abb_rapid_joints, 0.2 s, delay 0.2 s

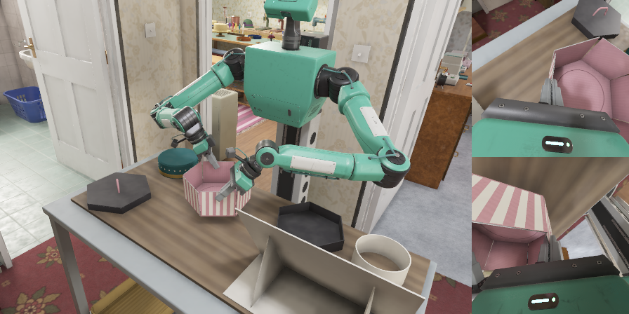R joints 55 27 -57 103 -90 96 120, 493 -32 138, -32 39 -87, -78 -63 1, 1. L joints 61 44 -69 107 -116 54 8, 639 101 136, 42 -52 -74, -78 -62 -1, 1. Torso joints 622. Base. Camera 1329 638 753, -72 -50 -48, -59 81 4
T_ROB_R: MoveAbsJ [55.4,26.8,-57.2,103.1,-90.5,96.4,120.1], vmax, fine, tool0;
T_ROB_R: g_MoveTo 0.9;
T_ROB_L: MoveAbsJ [60.9,43.7,-68.9,107.0,-116.2,54.2,8.3], vmax, fine, tool0;
T_ROB_L: g_MoveTo 1.0;
Set_torso [622.5];
Set_base [0.0,0.0,0.0];

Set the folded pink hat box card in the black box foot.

T_ROB_R: MoveAbsJ [59.4,17.2,-60.3,99.6,-90.1,98.0,123.7], vmax, fine, tool0;
T_ROB_R: g_MoveTo 0.0;
T_ROB_L: MoveAbsJ [58.4,55.7,-65.3,113.4,-110.1,52.8,7.4], vmax, fine, tool0;
T_ROB_L: g_MoveTo 0.0;
Set_base [0.0,-0.1,0.0];
